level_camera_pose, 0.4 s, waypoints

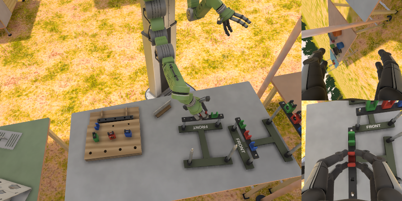R 204 967 579, 52 85 4, 6 1 -100, 13, tips 18 -15 145, 18 14 145, -18 14 146, -18 -15 146. L 478 826 1103, 68 63 -38, -41 75 52, 126, tips 18 74 147, 18 -74 147, -18 -74 147, -18 74 147. Base. Camera 1139, -7 81 58, 100 9 0
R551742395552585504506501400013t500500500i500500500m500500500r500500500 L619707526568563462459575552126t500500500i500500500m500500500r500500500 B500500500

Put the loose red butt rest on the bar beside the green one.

R551744394553585503505500400000t500521489i500471484m500470483r500531483
